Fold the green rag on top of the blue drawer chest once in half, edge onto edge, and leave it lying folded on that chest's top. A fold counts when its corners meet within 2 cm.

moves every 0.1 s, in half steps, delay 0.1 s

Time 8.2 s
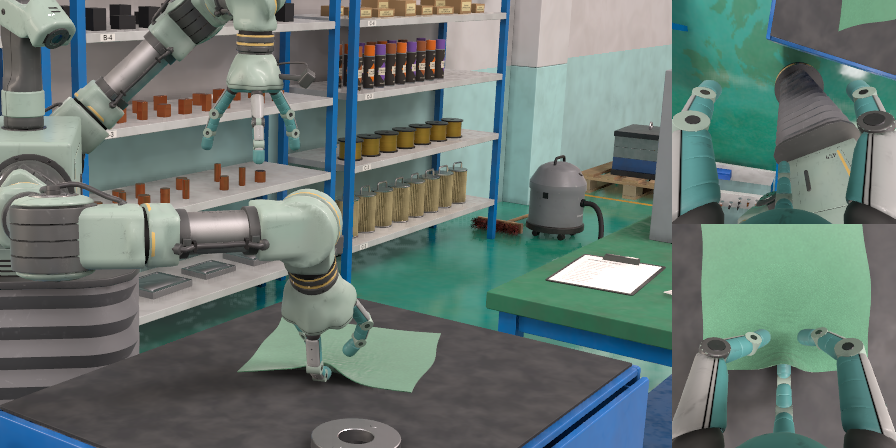C513 R501624592513584553573528438037t500474646i523513646m477513647e424574544 L469573690500600500517500401142t500582647i571459647m429459647e438523753

R499496516
hold
R498498511
hold
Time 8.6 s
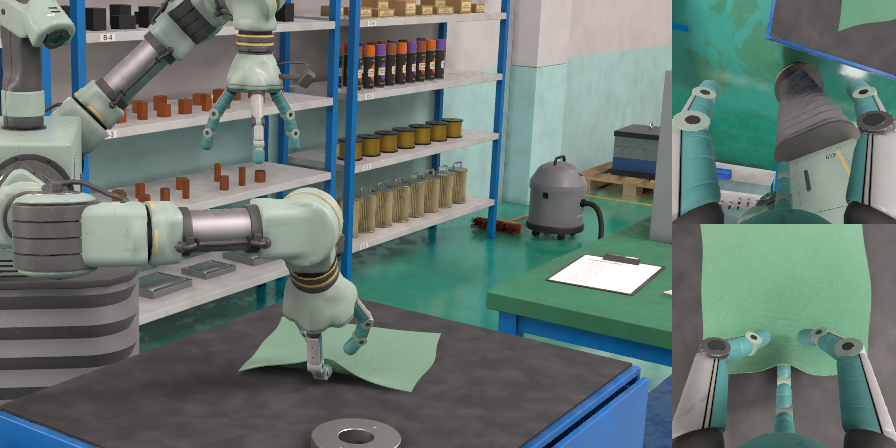C513 R501624593513584553573528438037t500474646i523513646m477513647e424574544 L469573690500600500517500401142t500582647i571459647m429459647e438523753

hold
R497496502
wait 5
Rt500510502i493496502
hold
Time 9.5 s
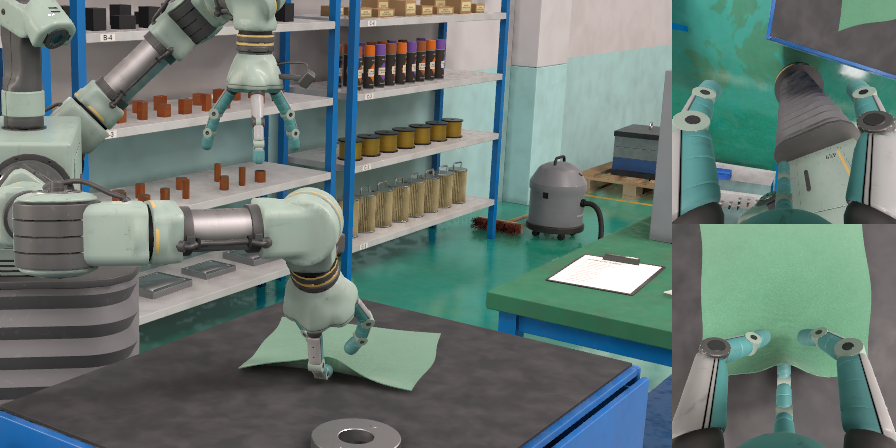C513 R501624593513584553573528438037t500474646i523513646m477513647e425573544 L469573690500600500517500401142t500582647i571459647m429459647e438523753

Rt500513500i493496501
Ri491495499
hold
hold
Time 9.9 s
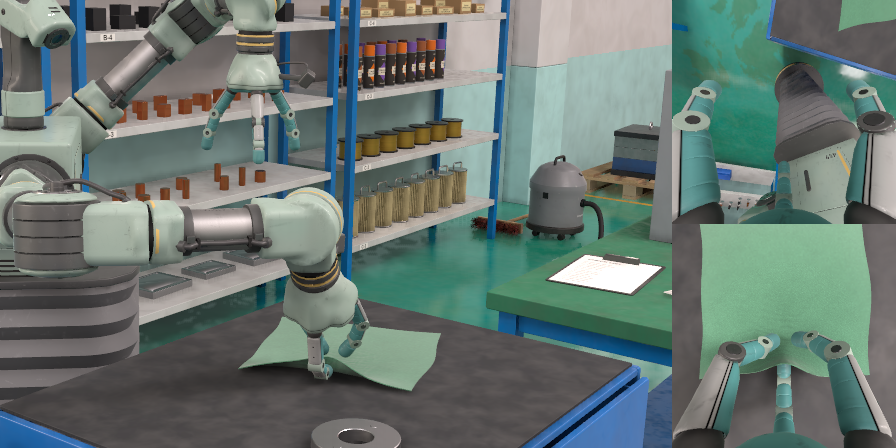C513 R501624593513584553573528438021t500487647i515509648m477513647e425573544 L469573690500600500517500401142t500582647i571459647m429459647e438523753

Ri498499499
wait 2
Rt500505499i495497499m507496502
Rm507496501
Rt500504499m509495500
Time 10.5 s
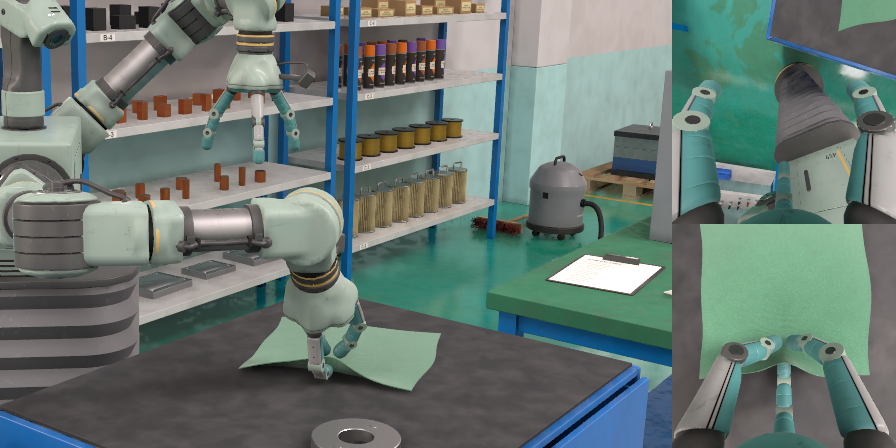C513 R501624593513584553573528438015t500490647i509505647m478512648e425573544 L469573690500600500517500401142t500582647i571459647m429459647e438523753

Ri498499499m511494497
Rm511494497
Rm510494497
hold
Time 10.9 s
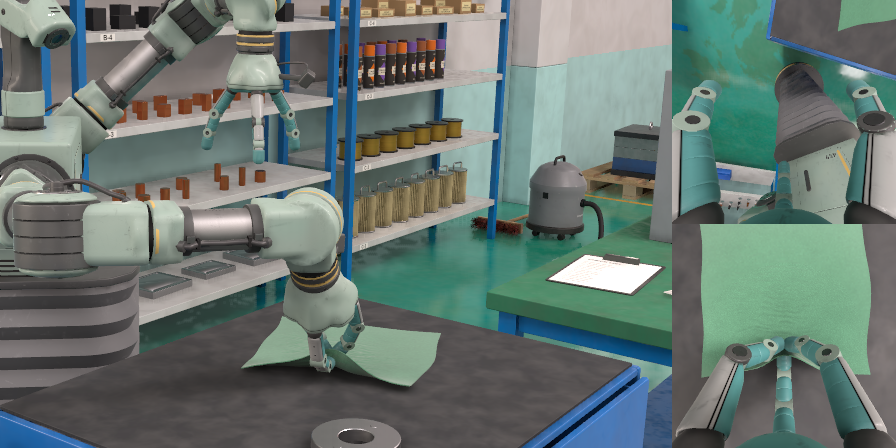C513 R501624593513584553573528438002t500493646i507504646m490506647e425573544 L469573690500600500517500401142t500582647i571459647m429459647e438523753

hold
Rm506497497
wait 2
R495486496485500503500
R493476490469500505500
R493468488455502506500
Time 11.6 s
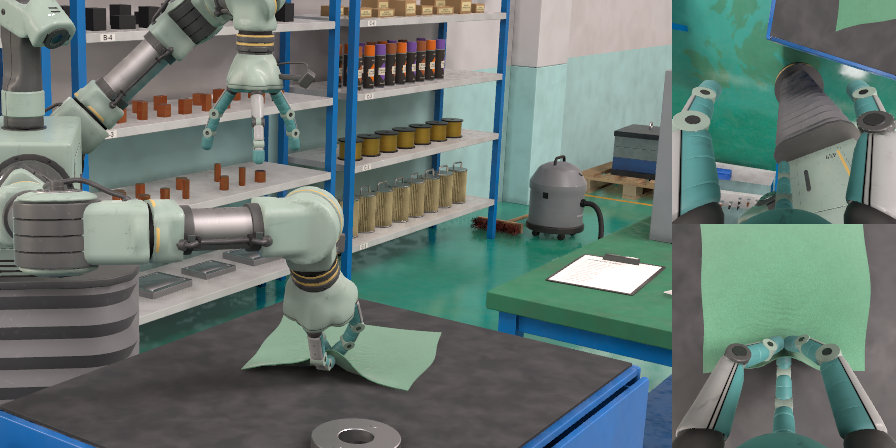C513 R501624593513585551573526437002t500492647i507504646m490505647e425573544 L469573689500600500517500401142t500582647i571459647m429459647e438523753

R493466490449502505500
R494468492449504505500e528436529
R494472495448504503500
R496478501450506502500
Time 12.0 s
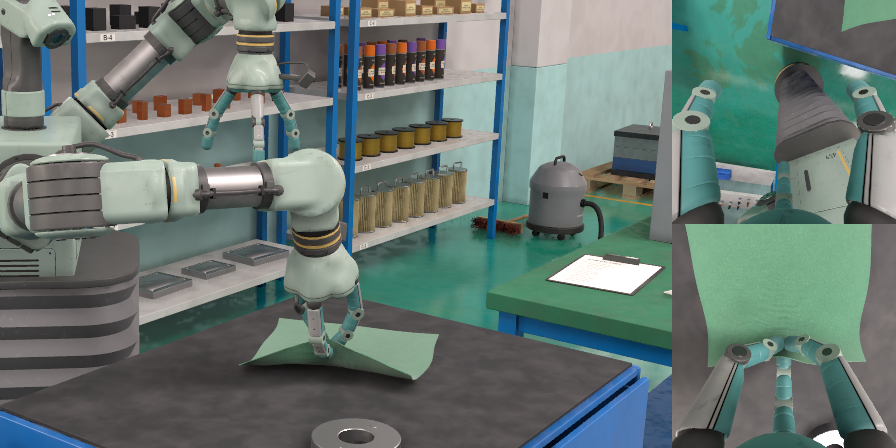C513 R501619590510597523571509431002t500492647i507504646m490505647e429562549 L469573690500600500517500401142t500582647i571459647m429459647e438523753

R498486507448506501500
R499490518449506498500
R501492529451506494500
R504488549465508483500
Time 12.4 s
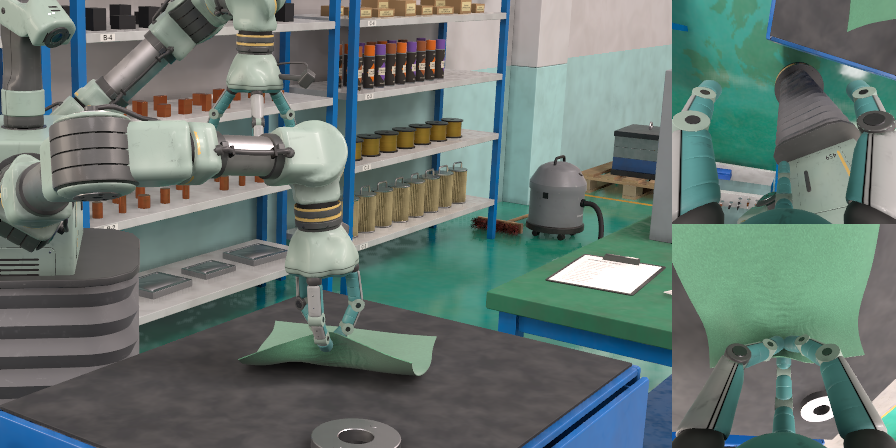C513 R501618590511599499569492428002t500492647i507504646m490505647e433553554 L469573689500600500517500401142t500582647i571459647m429459647e438523753

R507486560483508473500
R505488551497506475500
R501490532503504483500
hold
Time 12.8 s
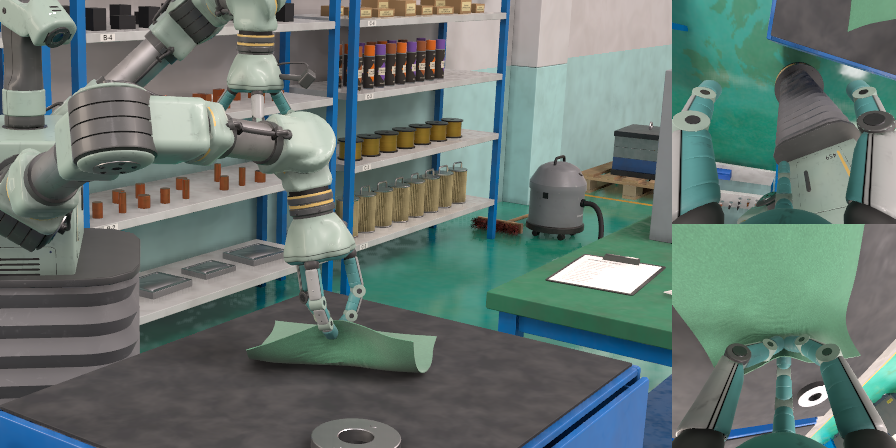C513 R502616598522597487565476428002t500492647i507504646m490505647e437547559 L469573690500600500517500401142t500582647i571459647m429459647e438523753

hold
hold
hold
hold
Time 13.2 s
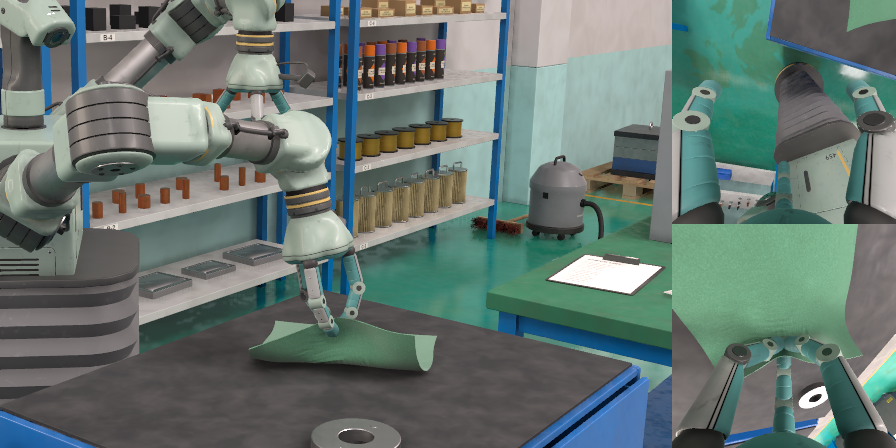C513 R502616599523597488564476427002t500492647i507504646m490505647e437547559 L469573689500600500517500401142t500582647i571459647m429459647e438523753

hold
hold
R497492502485500506500e524480529
R498482507472500513500e543458558
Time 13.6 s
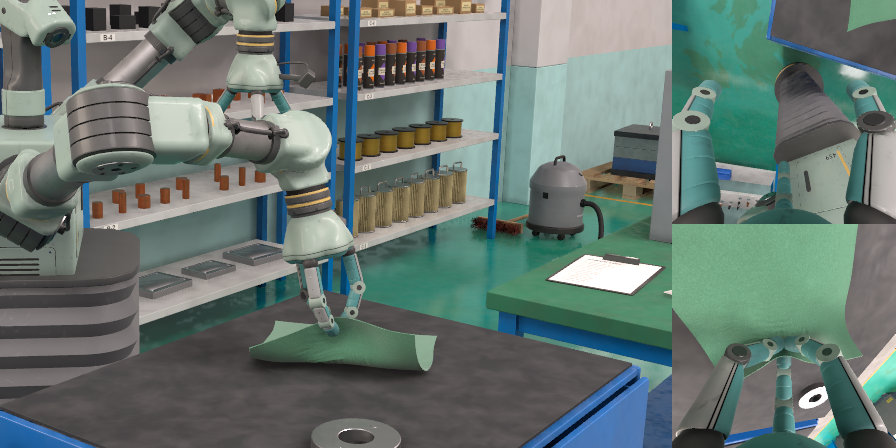C513 R502616599523597488564476427002t500492647i507504646m490505647e437547559 L469573690500600500517500401142t500582647i571459647m429459647e438523753

R498466521465502516500
R497450540467504512500
R497442564481506501500
R496444582497504490500
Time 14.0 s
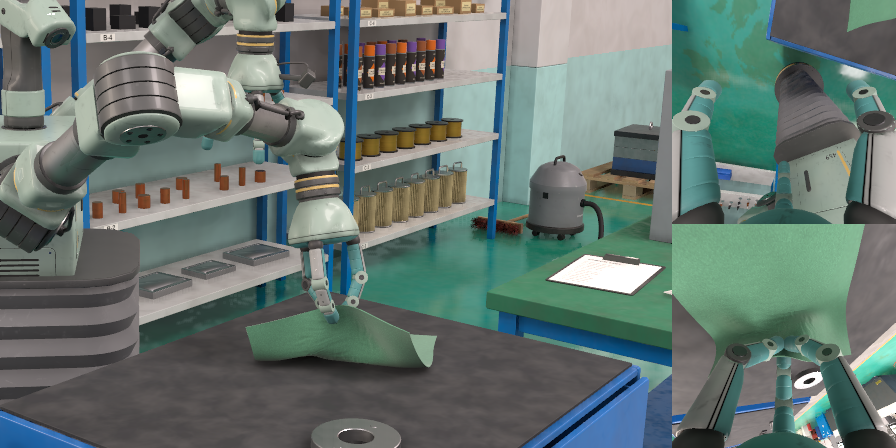C513 R502611601516595472565468431002t500492647i507504646m490505647e442539569 L469573690500600500517500401142t500582647i571459647m429459647e438523753

R500454592516500478500
R499468587526496471500
R500482564522494476500
hold
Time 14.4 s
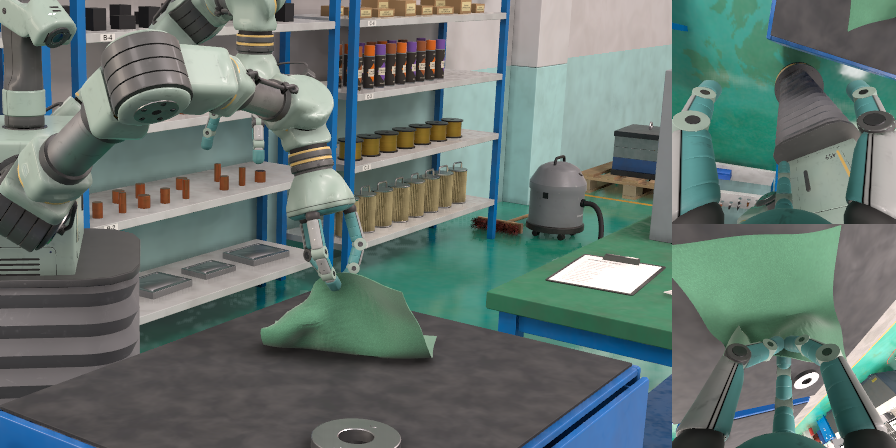C513 R503605615526594478561466429002t500492647i507504646m490505647e444534575 L468573690500600500517500401142t500582647i571459647m429459647e438523752

hold
hold
hold
hold
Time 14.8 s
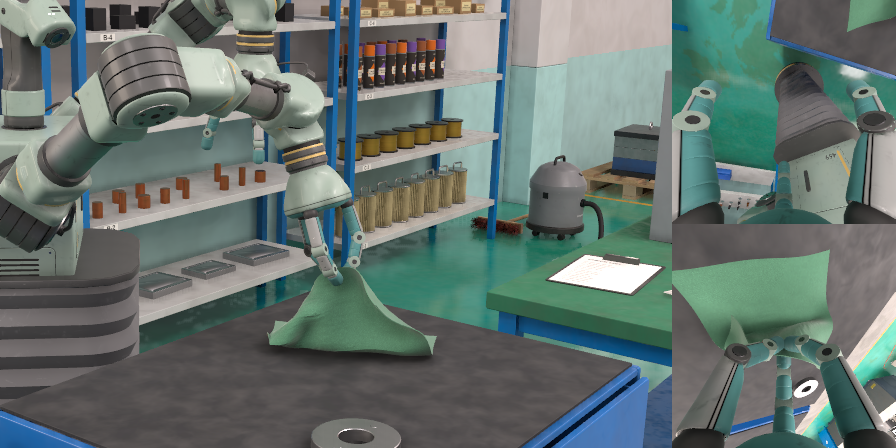C513 R503604618530594482561466428002t500492647i507504646m490505647e444534574 L469573690500600500517500401142t500582647i571459647m429459647e438523753

hold
hold
R497498500
R497498500
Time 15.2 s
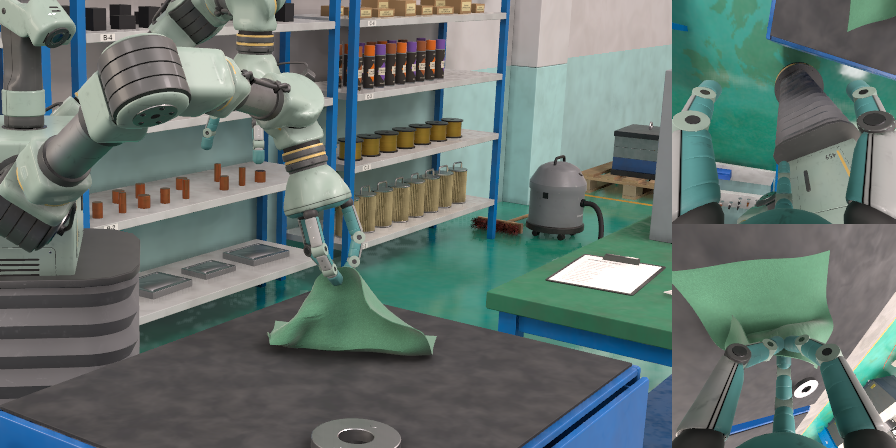C513 R503604618530594482561466428002t500492647i507504646m490505647e443535574 L469573690500600500517500401142t500582647i571459647m429459647e438523753

hold
hold
hold
hold
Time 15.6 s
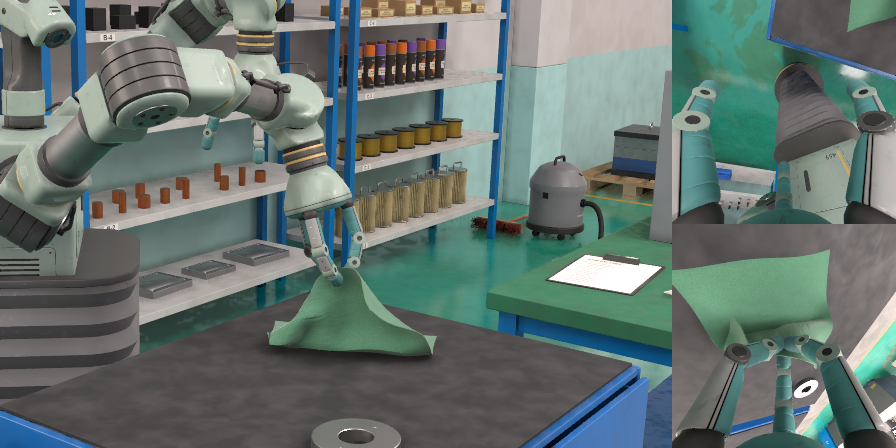C513 R503605618530594482561466428002t500492647i507504646m490505647e443535574 L469573690500600500517500401142t500582647i571459647m429459647e438523753

hold
hold
hold
hold
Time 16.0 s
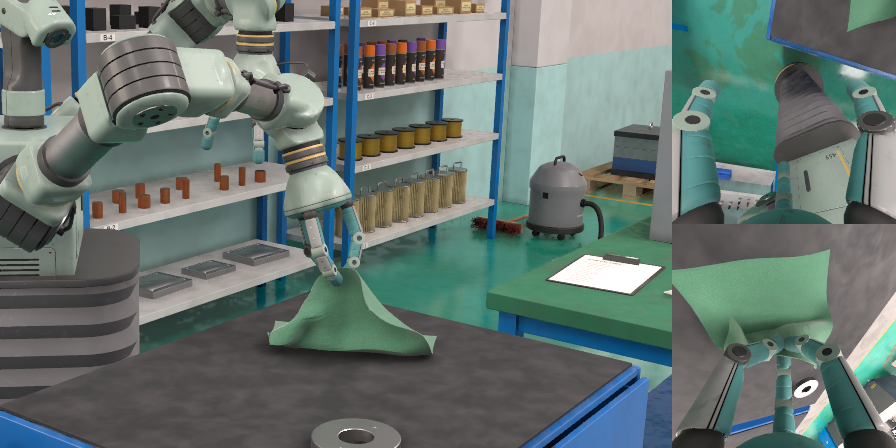C513 R503604618530594482561466428002t500492647i507504646m490505647e443535573 L469573690500600500517500401142t500582647i571459647m429459647e438523753

hold
hold
hold
hold
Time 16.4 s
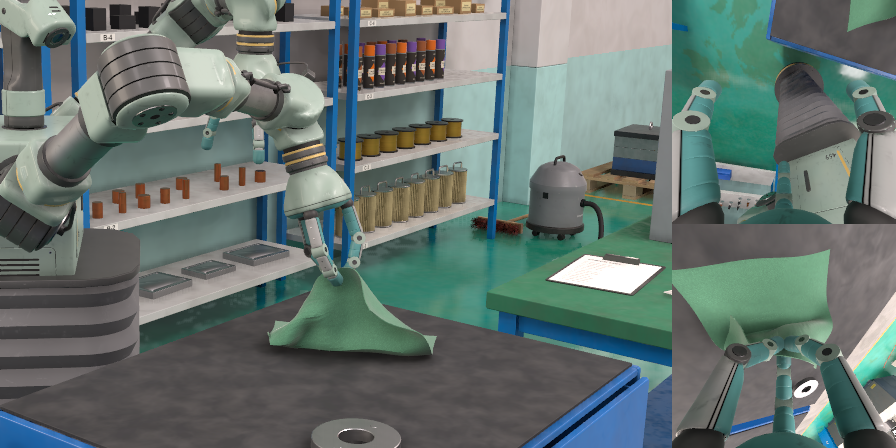C513 R503604618530594482561466428002t500492647i507504646m490505647e443535573 L469573690500600500517500401142t500582647i571459647m429459647e438523753

hold
R499500533509496489500e510516493
R504504559519490476500
R507518567528486467500
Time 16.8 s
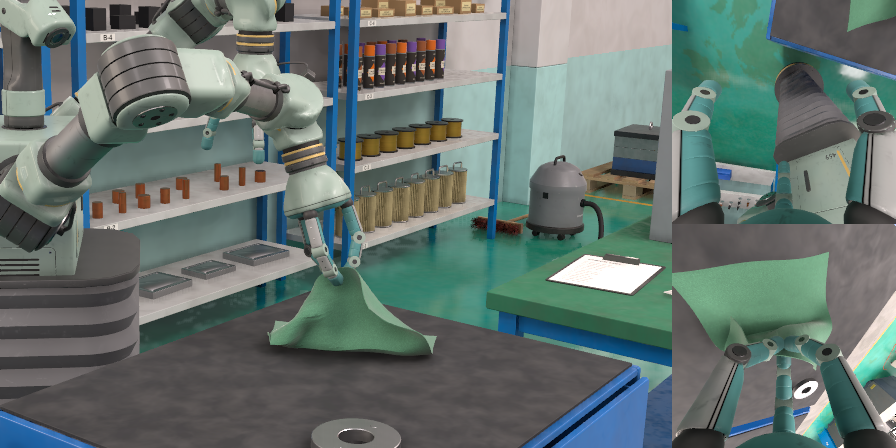C513 R504605619532593484561466428002t500492647i507504646m490505647e444535573 L469573690500600500517500401142t500582647i571459647m429459647e438523753

R510530555532484469500
R511540539531492485500
R514544532531502502500
R514548527532508516500
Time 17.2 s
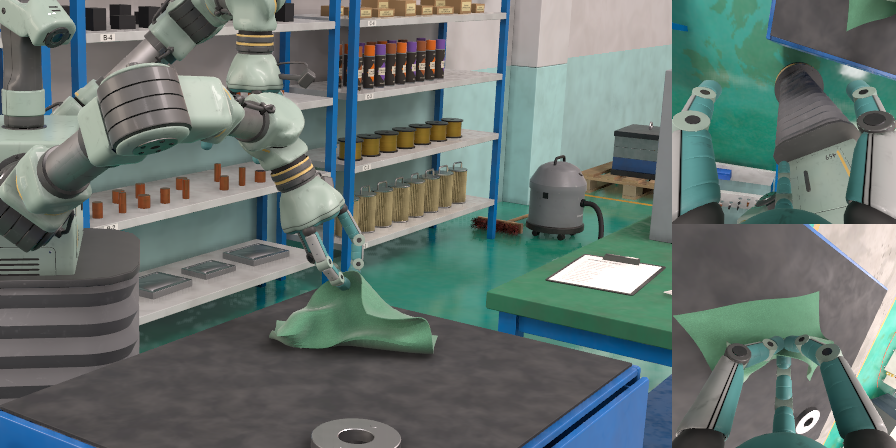C513 R506609628546589501561469427002t500492647i507504646m490505647e444542568 L468573690500600500517500401142t500582647i571459647m429459647e438523753

R515552521534508522500
R515552514530500528500
R514550509525494531500e525552494
R510540507509490536500e539530519
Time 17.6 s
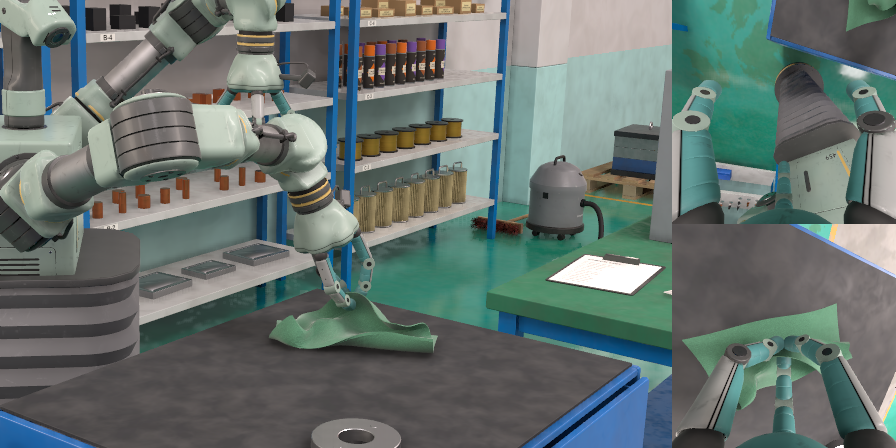C513 R509618632535593515561490422002t500492647i507504646m490505647e448550566 L469573690500600500517500401142t500582647i571459647m429459647e438523753

R507530510497488540500
R505520514484488542500
R503512515479488543500
R499506513482490530500
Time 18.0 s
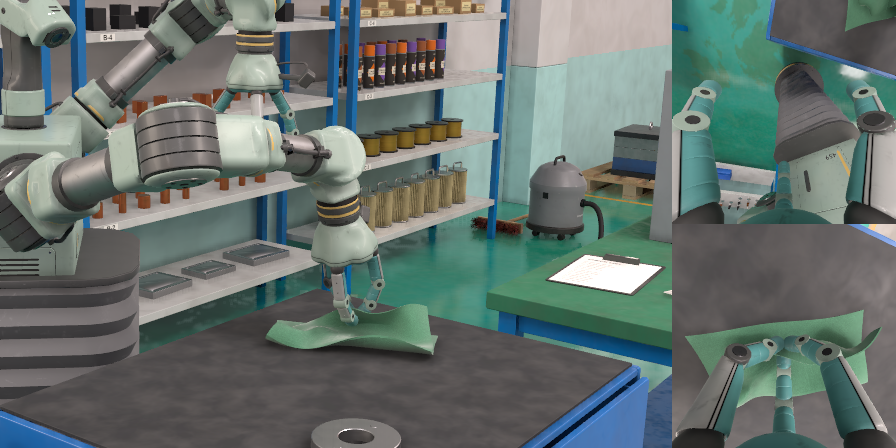C513 R510624633510598514567503426002t500492647i507504646m490505647e457551574 L469573689500600500517500401142t500582647i571459647m429459647e438523753

R499500508
hold
R496496501498500501500
hold
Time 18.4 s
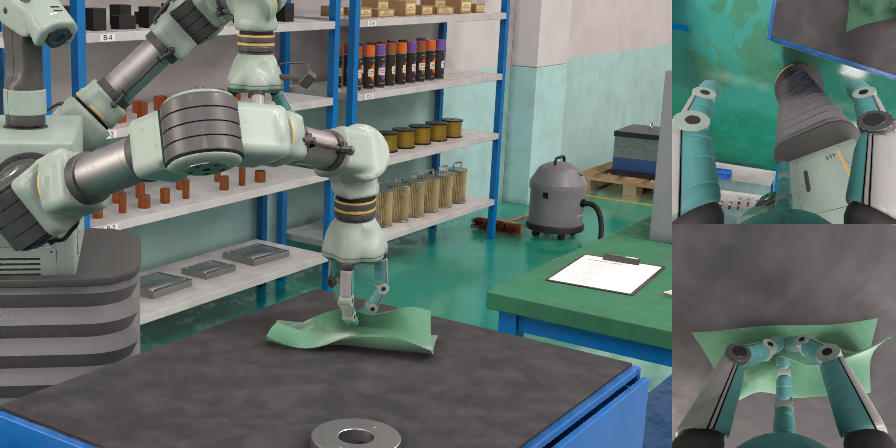C513 R510624634503600510569505428002t500492647i507504646m490505647e459550578 L469573690500600500517500401142t500582647i571459647m429459647e438523752

hold
hold
hold
hold
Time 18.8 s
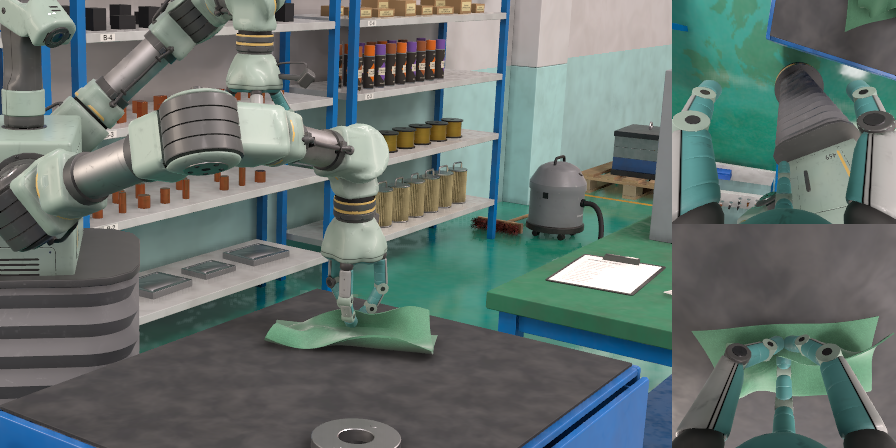C513 R510624634502600509569505427002t500492647i507504646m490505647e460550579 L469573690500600500517500401142t500582647i571459647m429459647e438523753

hold
hold
hold
hold
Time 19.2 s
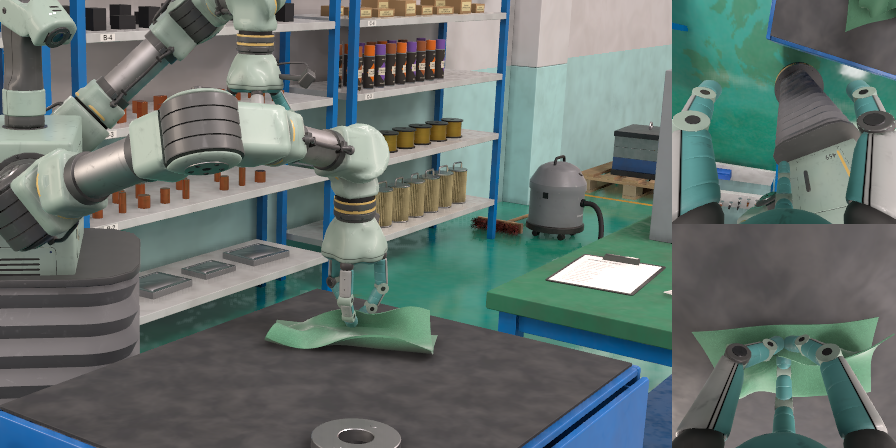C513 R510624634503600509569505427002t500492647i507504646m490505647e460550579 L469573690500600500517500401142t500582647i571459647m429459647e438523753

Lt500492504i495502502m505503502
Lt500460510i483508507m516509507
Lt500428506i463518510m536521510
Lt500409487i453523507m545527507
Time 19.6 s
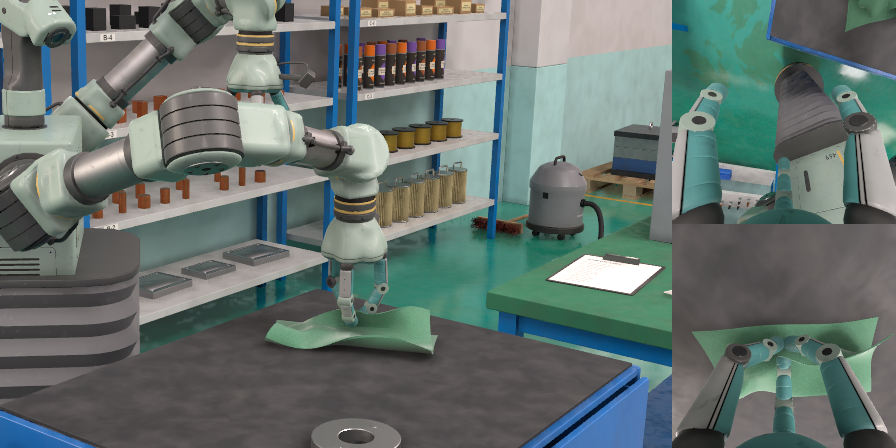C513 R510624634503600509569505427002t500492647i507504646m490505647e460550579 L469573690500600500517500401117t500557655i561463651m438464651e438523753

Lt500425474i458521502m540524502
Li475513499m524514499
hold
Lt500498498i495503498m505503498
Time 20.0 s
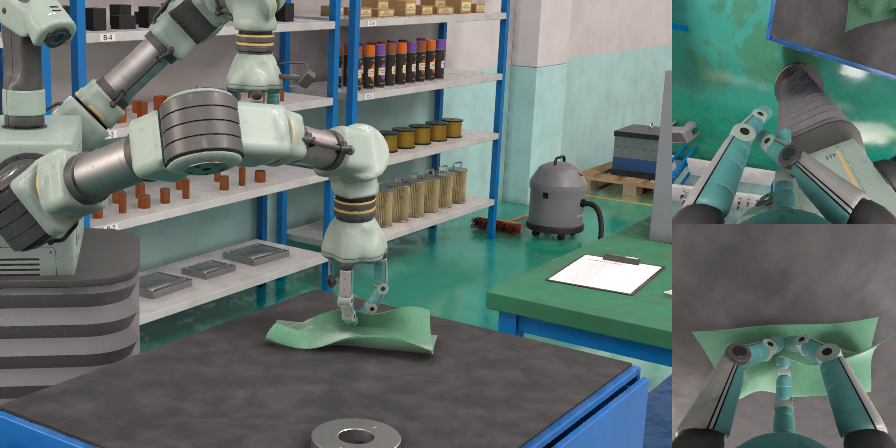C513 R510624634503600509569505427002t500492647i507504646m490505647e460550579 L469573690500600500517500401033t500470633i517486656m481490656e438523753

Lt500507505i494505490m507504490
Lt500524514i494507472m508504472
Lt500524512i504502459m498498459
Lt500520508i509498465m492495465
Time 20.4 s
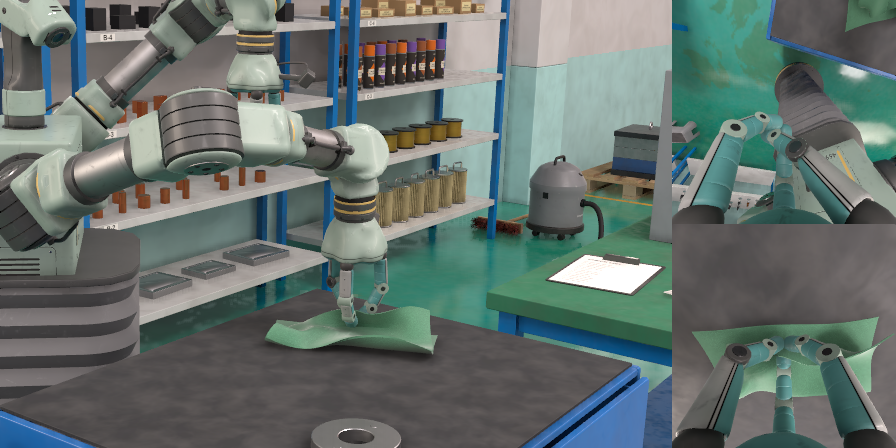C513 R510624634503600509569505427002t500492647i507504646m490505647e460550579 L469573690500600500517500401010t500479638i508495638m492497637e438523753

Lt500517508i505495477
Lt500509504i502497494m498497494
Lt500505502i502499497m498499497
L496498501m499499498
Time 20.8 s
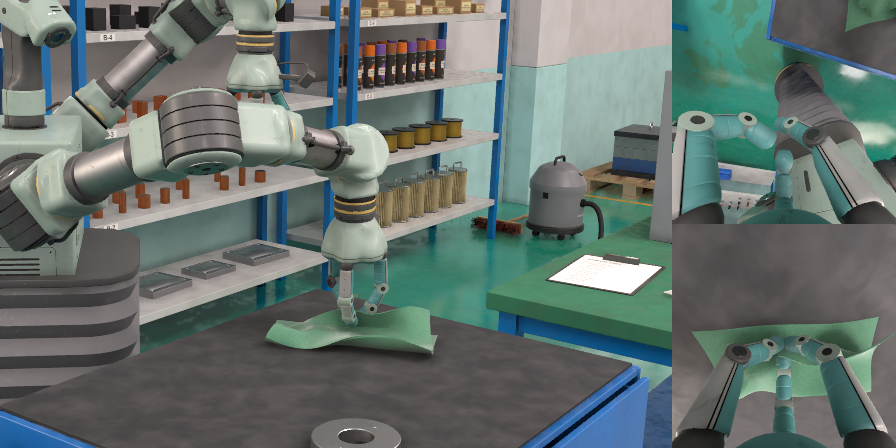C513 R510624634503600509569505427002t500492647i507504646m490505647e460550579 L469573690500600500517500401011t500496645i516491611m484491610e438523753

L493514480502512496500t500503501
L489536448503528490500
L487560421507550485500
R497498500 L486570403507564482500
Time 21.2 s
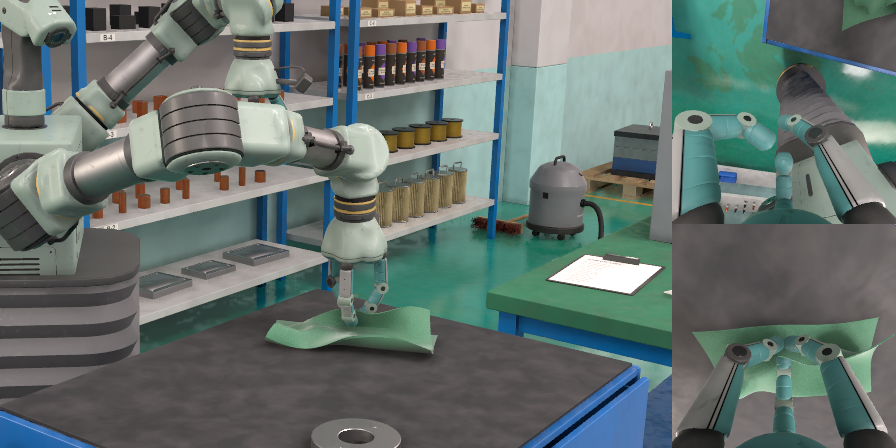C513 R510624634503600509569505427002t500492647i507504646m490505647e460550579 L468577684503600501506501400010t500500647i517491608m484490608e440524748

L486572403509574479500
L487570408508580477500
L487566418509584476500
L490562425509586476500
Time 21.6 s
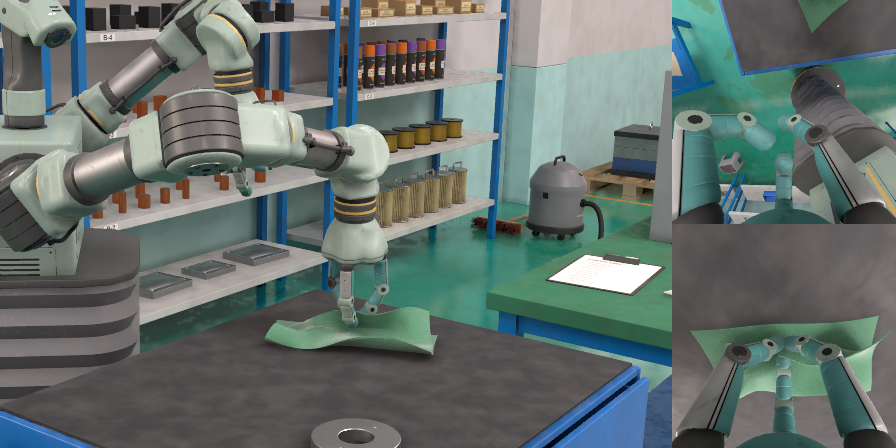C513 R510624633503600509568505427002t500492647i507504646m490505647e460550579 L467587670514599503471507405010t500500647i517491608m484490608e443526739

L490556433509586476500
L492554434508584477500
L493552436508584477500
L494552440509584476500
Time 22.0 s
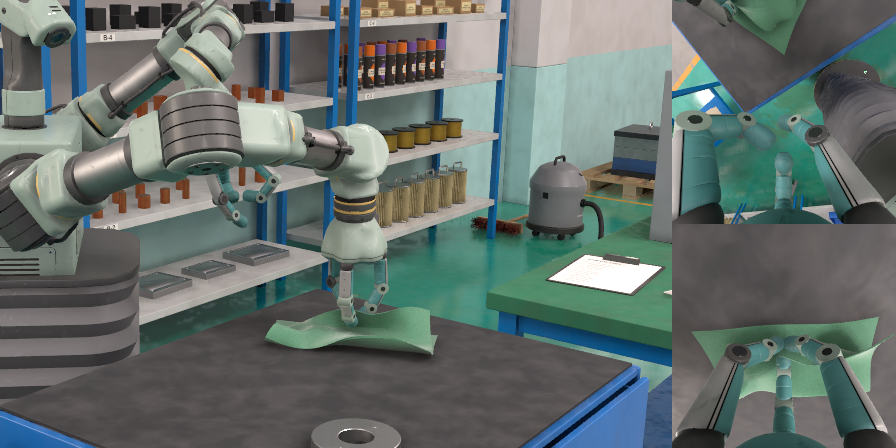C513 R510624634503600509569505427002t500492647i507504646m490505647e460550579 L466597659527596499433518428010t500500647i517491608m484490608e446529730

L495552442509584476500
L494550445509584476500
L495550446509584476500
L497548448509586476500
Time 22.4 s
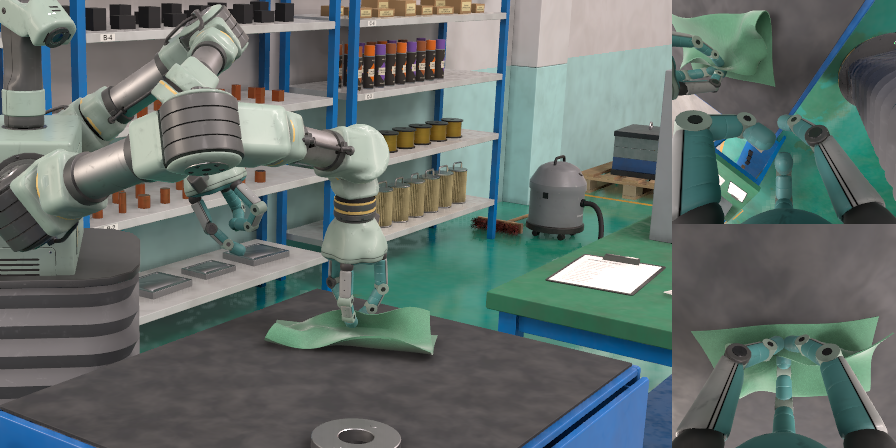C513 R510624633503600509569505427002t500492647i507504646m490505647e460550579 L466605649537592489411531465010t500500647i517491608m484490608e448533725

L498550450509586476500
L499552448508584477500
L501554447508584477500
L503558446509584476500
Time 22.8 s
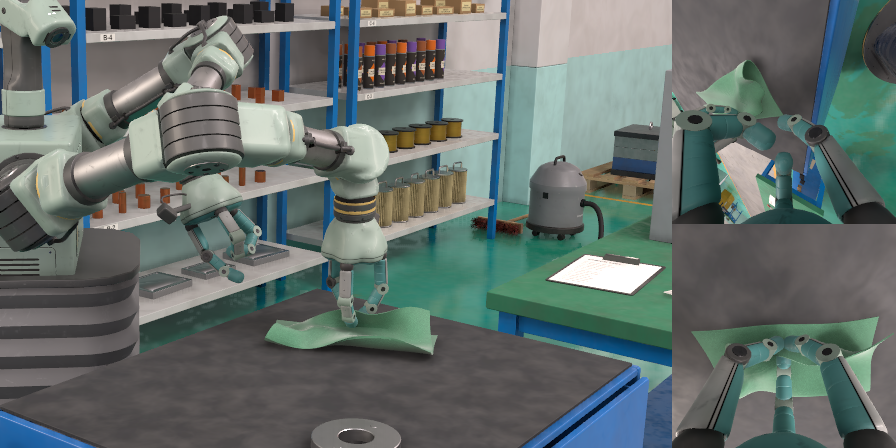C513 R510624634503600509569505427002t500492647i507504646m490505647e460550579 L467613641540588476410543509010t500500647i517491608m484490608e450537721

L505562442508584474500
L507568438508584474500
L507556448506566481500
L504536468503542488500
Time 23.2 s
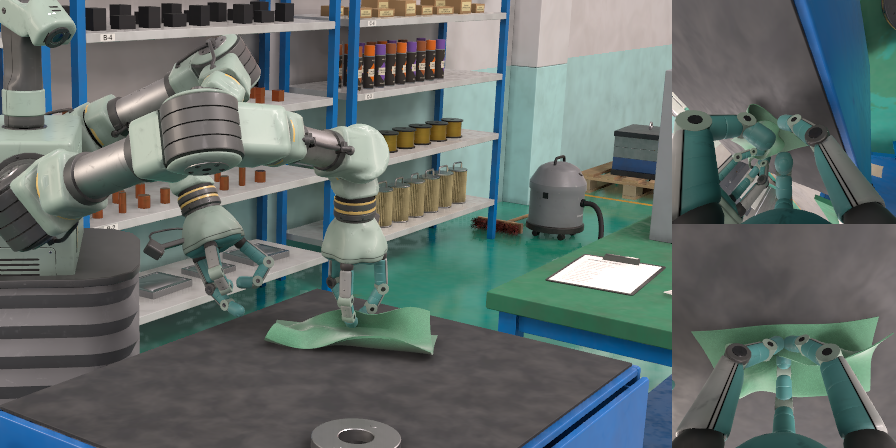C513 R510624634503600509569505427002t500492647i507504646m490505647e460550579 L468623631537585462430552549010t500500647i517491608m484490608e453544718

hold
hold
hold
hold
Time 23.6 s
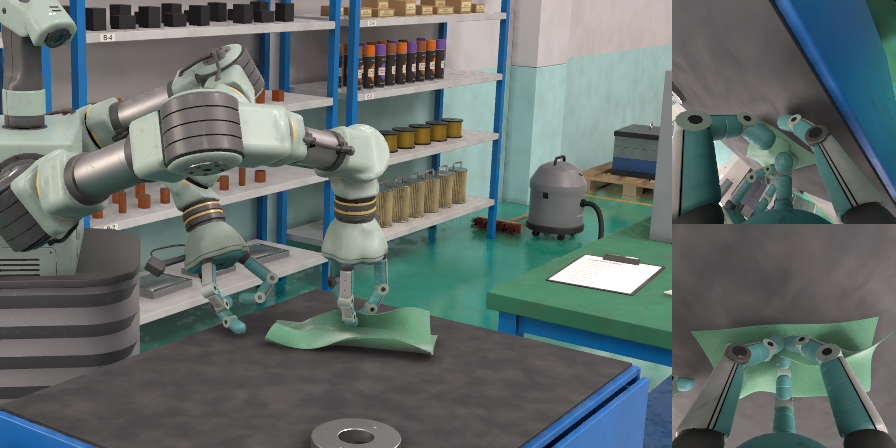C513 R510624634503600509569505427002t500492647i507504646m490505647e460550579 L468627628535584458439554558010t500500647i517491608m484490608e455548716

hold
hold
L497494502
L495494504
hold
